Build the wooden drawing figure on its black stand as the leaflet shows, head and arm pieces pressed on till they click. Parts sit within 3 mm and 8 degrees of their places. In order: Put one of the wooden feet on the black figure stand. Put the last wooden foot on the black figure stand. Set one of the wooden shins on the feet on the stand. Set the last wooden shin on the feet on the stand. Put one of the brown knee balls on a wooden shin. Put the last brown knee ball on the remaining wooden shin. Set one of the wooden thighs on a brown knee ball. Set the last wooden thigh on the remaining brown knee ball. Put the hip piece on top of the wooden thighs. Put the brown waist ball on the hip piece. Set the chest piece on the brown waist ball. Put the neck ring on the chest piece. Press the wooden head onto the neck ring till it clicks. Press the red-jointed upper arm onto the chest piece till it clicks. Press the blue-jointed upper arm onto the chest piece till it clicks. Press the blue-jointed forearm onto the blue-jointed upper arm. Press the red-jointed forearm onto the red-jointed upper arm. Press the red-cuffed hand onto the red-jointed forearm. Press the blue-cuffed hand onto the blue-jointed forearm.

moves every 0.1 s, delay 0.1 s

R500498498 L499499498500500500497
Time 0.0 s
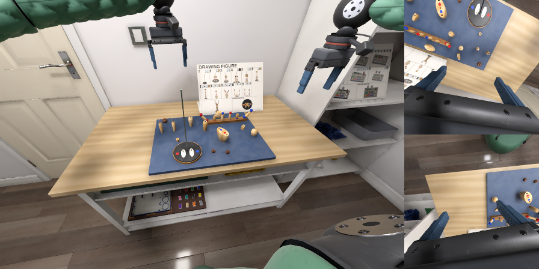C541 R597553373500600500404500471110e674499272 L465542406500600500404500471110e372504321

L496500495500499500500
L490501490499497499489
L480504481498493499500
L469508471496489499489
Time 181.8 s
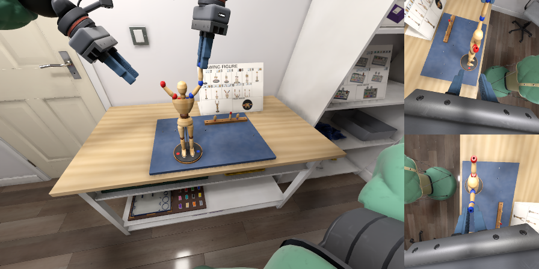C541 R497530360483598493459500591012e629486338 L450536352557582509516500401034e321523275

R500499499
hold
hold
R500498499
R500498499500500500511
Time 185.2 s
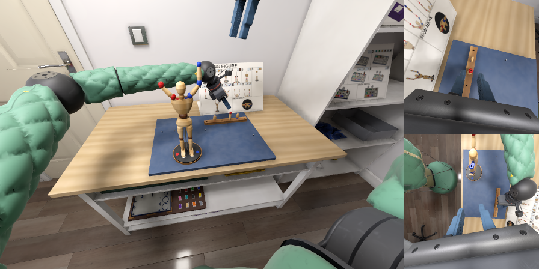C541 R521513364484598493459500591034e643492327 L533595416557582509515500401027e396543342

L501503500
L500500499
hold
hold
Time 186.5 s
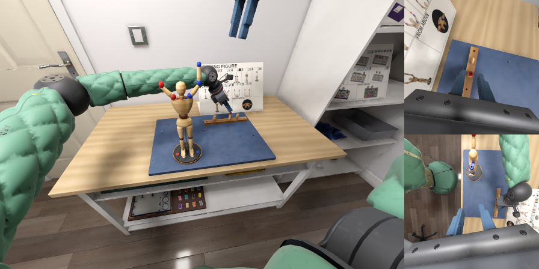C541 R521513364484598493459500591034e643491327 L535598417557582509515500401027e397545343

L501504499
L503510499
L505515499
L505517500
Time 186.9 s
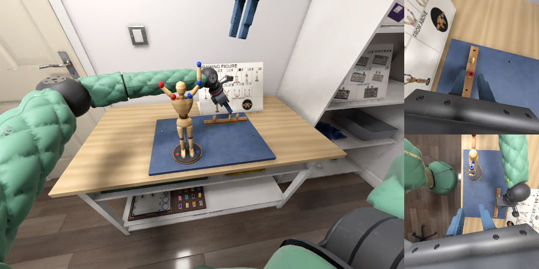C541 R521513364484598493459500591034e643492327 L536601417557582509515500401027e398546343

L504514500
L502508499
L500503499
hold
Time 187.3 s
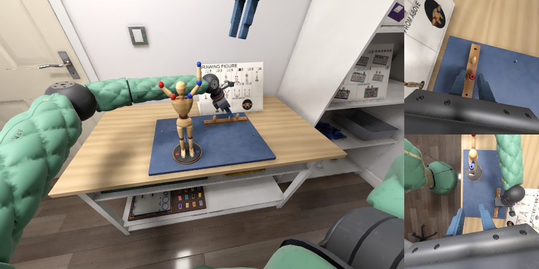C541 R521513364484598493459500591034e643491327 L538607417557582509515500401027e400550344

hold
L500498499500500500472
hold
hold
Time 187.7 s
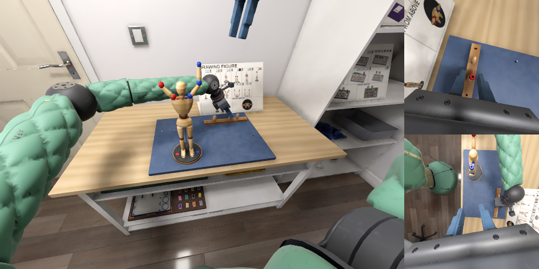C541 R521513364484598493459500591034e643492327 L538607417557582509515500401027e400550344

hold
hold
hold
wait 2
L499491498
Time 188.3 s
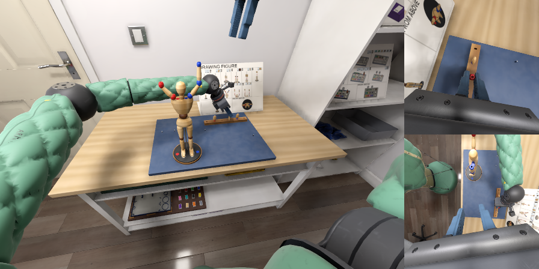C541 R521513364484598493459500591034e643491327 L538607417557582509515500401012e400550344

L499482498
L496468496
L491457493
L479455484
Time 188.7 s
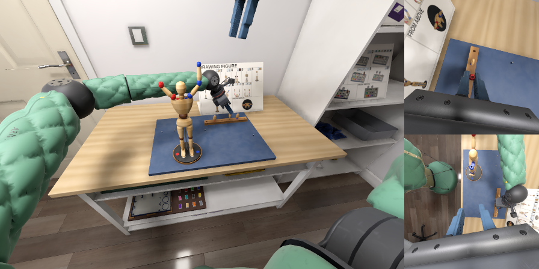C541 R521513364484598493459500591034e643491327 L537600417557582509516500401012e399546344

L467457475e469479487
L461459471e463479483
L459460469
L460462469
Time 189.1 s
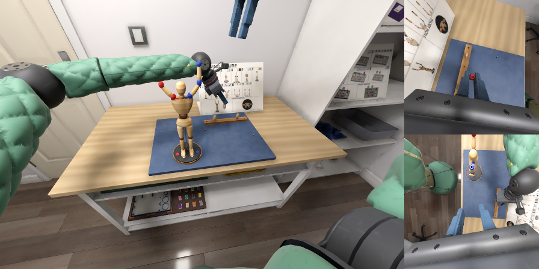C541 R521513364484598493459500591034e643491327 L525582408557582510516501401011e385535337

L459462469
L459461469
L458462468500501501500
L459462469e467486473
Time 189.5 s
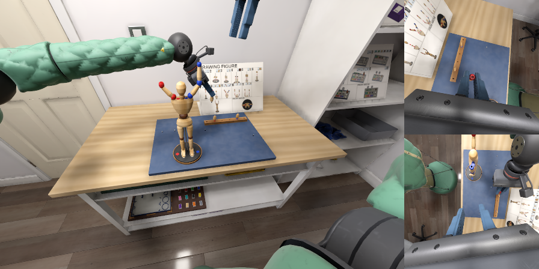C541 R521513364484598493459500591034e644492327 L507566395557582510516501401011e367527326

L459462469
L460461469
L460462468
L461463467
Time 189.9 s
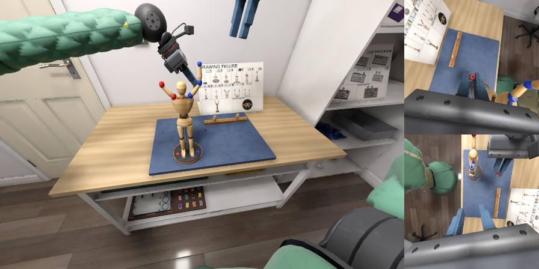C541 R521513365484598493459500591034e644492327 L490549382556582510515501401011e351520312

L462463466500500500500e473491468
L465462464
L466462462
L472468465
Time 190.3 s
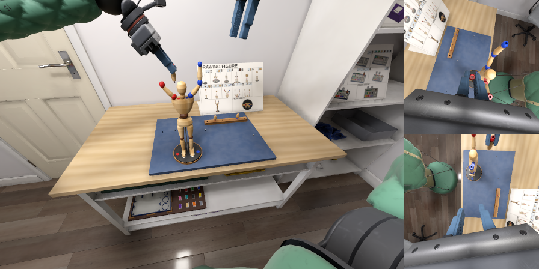C541 R521513365484598493459500591034e644492327 L474533368556582510516502401011e338515297

L479476470
L493490479
L507505490e501501502
L511510497e504502507
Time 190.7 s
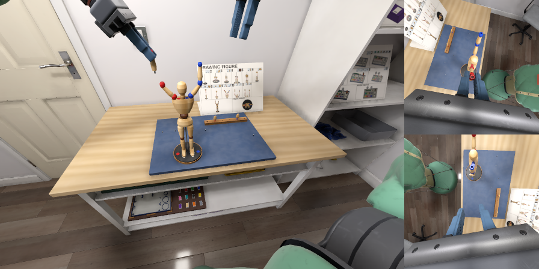C541 R521513365484598493459500591034e645492328 L465524356556582510516502401011e332514287

L509508499e504503507
hold
L500499498
L499498498
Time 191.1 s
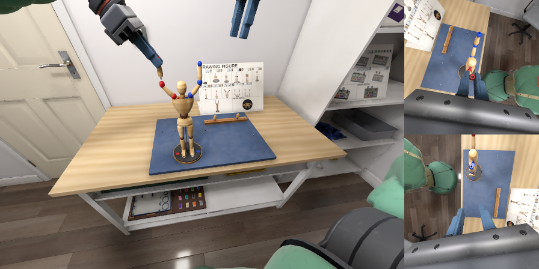C541 R521513365484598493459500591034e644492327 L469527355556582510515501401011e333513288

hold
hold
L500499499
hold
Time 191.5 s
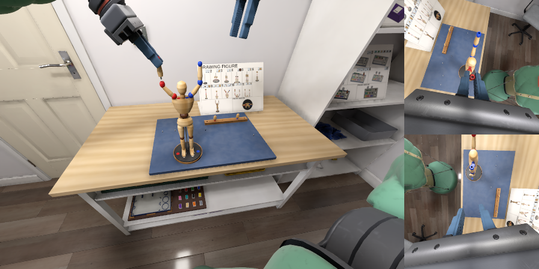C541 R521512365484598493459500591034e645492328 L469527355556582510515501401011e333513288

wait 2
L499499499
L498500499
L498501499
L499501499
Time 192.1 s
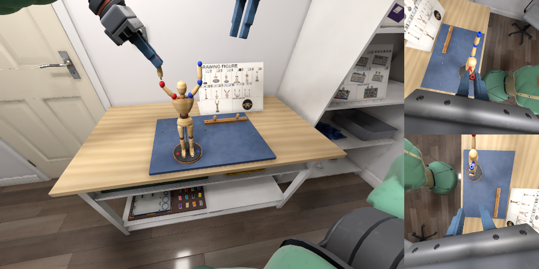C541 R521513365484598493459500591034e644492327 L469527355556582510515501401011e333513288

L500502499
L500503499
L499503499
L499504498
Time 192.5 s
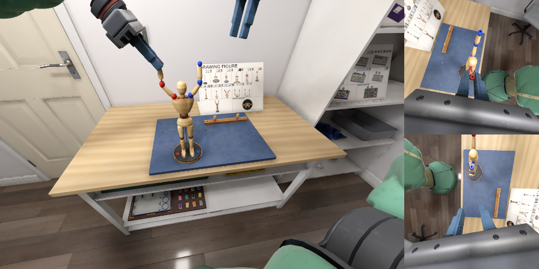C541 R521513365484598493459500591034e644492327 L469529355556582510515501401011e332514288

L499503498
L500503499
hold
hold
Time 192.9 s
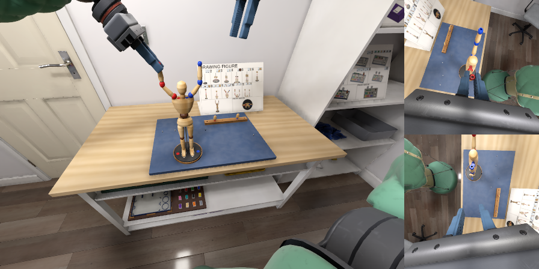C541 R521513365484598493459500591034e645492328 L469530355556582510515501401011e332515289

hold
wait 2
L499499498
hold
L499498498
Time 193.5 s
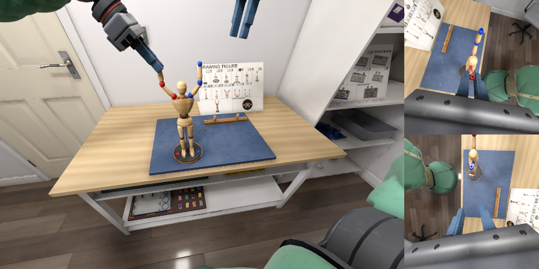C541 R521513365484598493459500591034e644492327 L469530355556582510515501401011e332515288

hold
hold
L500502498
L500506499499500501500
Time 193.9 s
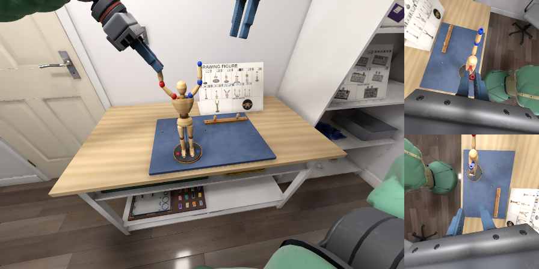C541 R521513365484598493459500591034e644492327 L469530355556582510515501401011e332515288

L499506499
L500507499500500500500
hold
hold
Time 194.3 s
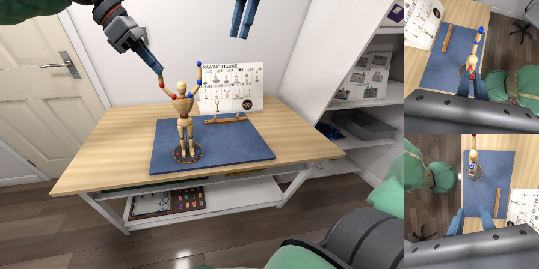C541 R521513365484598493459500591034e644492328 L468531355556582510516501401011e332516289

L501503499
L501500499
hold
L500500499
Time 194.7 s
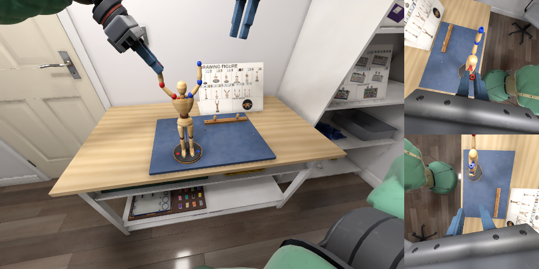C541 R521513365484598493459500591034e644492328 L469531355556582509515501401011e332515289

hold
hold
L500499498
L500499499500500500511
L500499499
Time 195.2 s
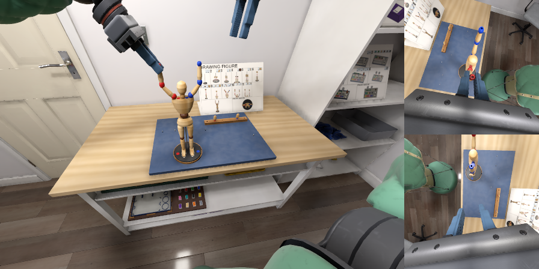C541 R521512365484598493459500591034e644492328 L469531355556582509515501401011e332515289

hold
hold
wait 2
L494493497
L488487498
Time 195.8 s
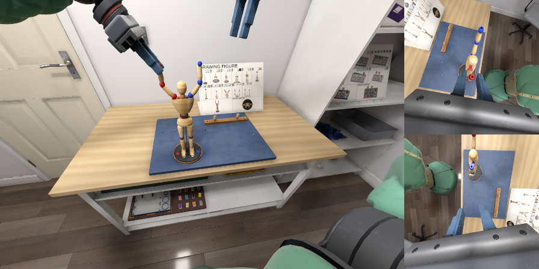C541 R521512365484598493459500591034e644492328 L469531355556582509515501401022e332515289

L481487507
L478493518500500500504e498505500
L488511533e504510512
L503530543e513516527
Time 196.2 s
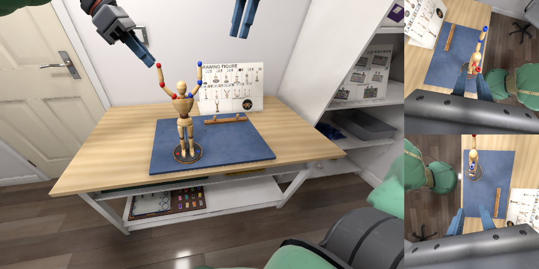C541 R521512365484598493459500591034e644492328 L462527359556582509515501401022e330516287

L516541546e519520535
L523544543e523519537
L529543536
L533542532
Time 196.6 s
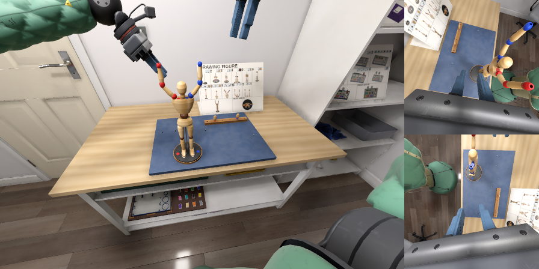C541 R521513365484598493459500591034e645492327 L467543378556583508515500401026e338522299

L536543531
L538543530
L539543529e535521536
L539543529e536521534
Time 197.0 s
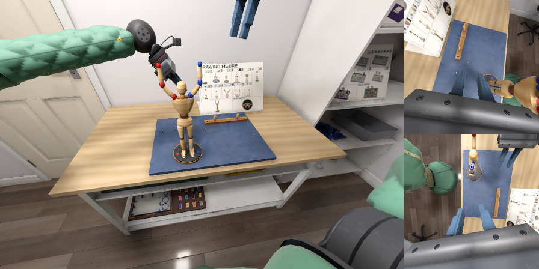C541 R521513365484598493459500591034e644492327 L482562392556583508515500401026e350530314

L538542529e537523532
L538541528e539525531
L538542527e541526530
L533539523e537526525
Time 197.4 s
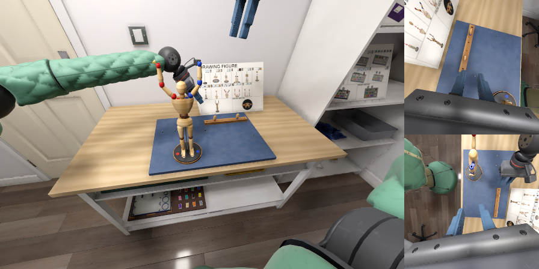C541 R521513364484598493459500591034e644492327 L499582406556583508515500401026e365538327

L527535515501500499500e528525518
L520529508e523521514
L512519503
L508512500
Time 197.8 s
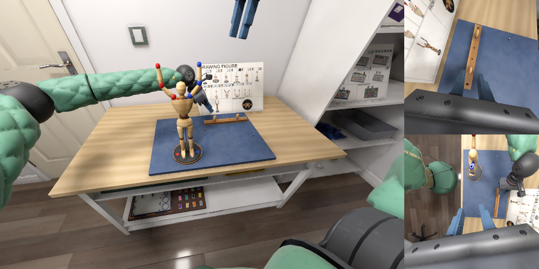C541 R521513364484598493459500591034e644492327 L511598413556582508515500401026e377547335

L503505500
hold
hold
hold
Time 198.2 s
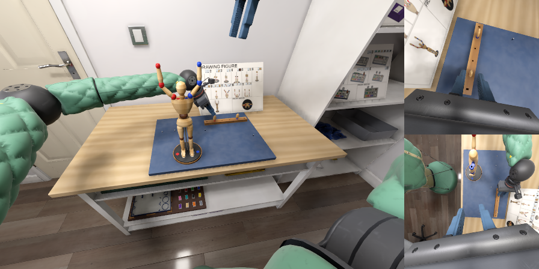C541 R521513364484598493459500591034e644492327 L513602414556582509515500401026e379548336

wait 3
L501504498500499500500
L503511498
L505517499500499500500
L506519500499498500500
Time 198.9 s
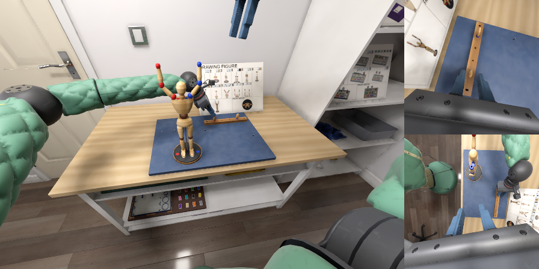C541 R521513364484598493459500591034e644492327 L514604414556582509516500401026e379550336

L505515499
L503509499
L500504499
L499500499
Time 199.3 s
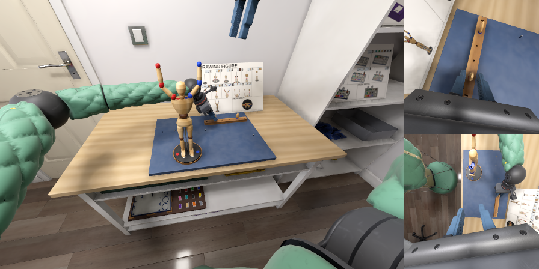C541 R521513364484598493459500591034e644492327 L516611414556582509517499402026e381553337

hold
L500498499501500500473
hold
hold
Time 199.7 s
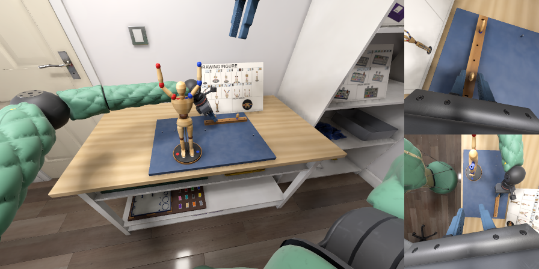C541 R521513364484598493459500591034e644492327 L516612414556582510517500402020e381553337

L499498499
hold
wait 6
L499491499
L499482499
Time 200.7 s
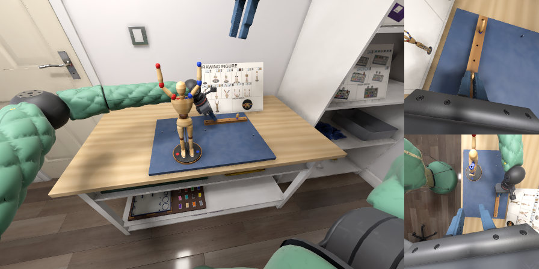C541 R521513364484598493459500591034e644492327 L516612414556582510517500402008e381553337

L496469498
L492458494
L482451487e485479491
L472450479499501500500e475479485
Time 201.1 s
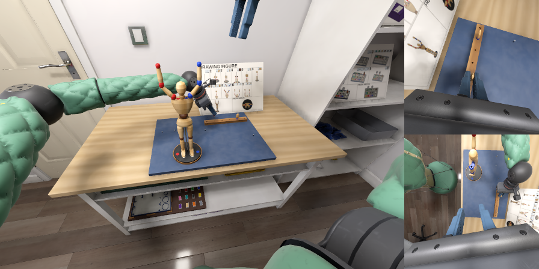C541 R521513364484598493459500591034e644492327 L514600413556582510518500402008e379547336

L465452476e470481481
L463453474e469482479
L464455474e470485478
L465455475e472487478
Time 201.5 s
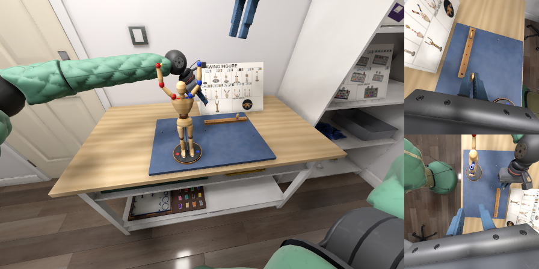C541 R521513364484598493459500591034e644492327 L501579404556582510517500401008e365536327

L464455475e473486477
L464454475e474486476
L463454474499501500500e475487475
L464455474e477488475
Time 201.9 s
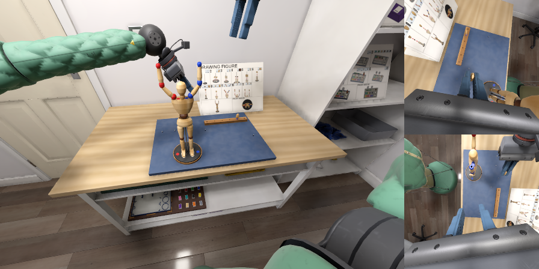C541 R521513364484598493459500591034e644492327 L485560393556582510517500401008e352528315

L464454472
L467454471
L472455468499501501500
L475454464e484485475
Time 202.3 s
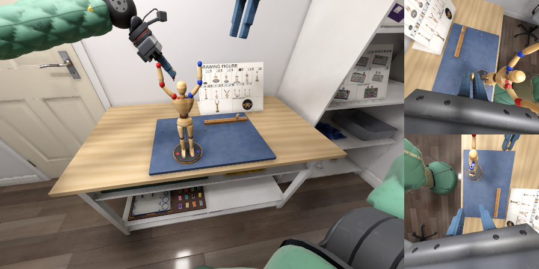C541 R521513365484598493459500591034e644492327 L471541382556582509517499401008e341521303

L482456459e486483475
L489458457
L495464458
L500473463
